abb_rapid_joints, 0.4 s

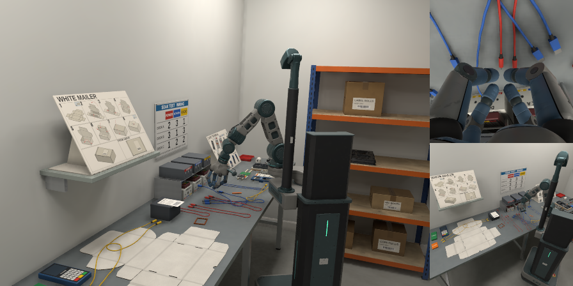R joints -66 -25 14 132 15 19 -7, 203 503 81, 24 24 -94, -5 97 24, 18, tips 0 -19 157, 18 0 157, 0 19 158, -19 0 158. Torso joints 585. Base. Camera -1760 816 731, 97 -15 -20, -15 -99 3
MoveAbsJ [-66.4,-24.6,13.9,132.2,14.8,19.0,-6.8], vmax, fine, tool0;
g_MoveTo 18.4;
Set_thumb [0.0,-18.5,157.0];
Set_index [18.4,0.0,157.0];
Set_middle [0.0,18.8,157.7];
Set_ring [-18.9,0.0,157.5];
Set_torso [584.8];
Set_base [0.0,0.0,0.0];

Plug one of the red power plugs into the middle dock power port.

MoveAbsJ [-65.0,-23.1,17.9,128.4,10.9,22.1,-8.1], vmax, fine, tool0;
g_MoveTo 18.5;
Set_thumb [0.0,-18.7,157.1];
Set_index [18.1,0.0,157.2];
Set_middle [0.0,18.8,157.0];
Set_ring [-18.8,0.0,156.8];
Set_base [-0.1,0.0,0.0];
